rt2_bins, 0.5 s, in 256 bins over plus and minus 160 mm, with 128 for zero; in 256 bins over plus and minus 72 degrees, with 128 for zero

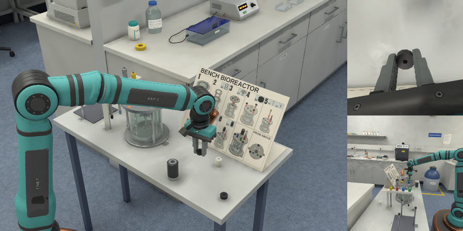R 679 -86 88, 0 0 -100, -45 89 0, 24. Camera -20 -1125 1072, 41 73 -55, 86 -51 -3

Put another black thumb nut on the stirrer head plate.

0 108 187 172 128 128 226 255
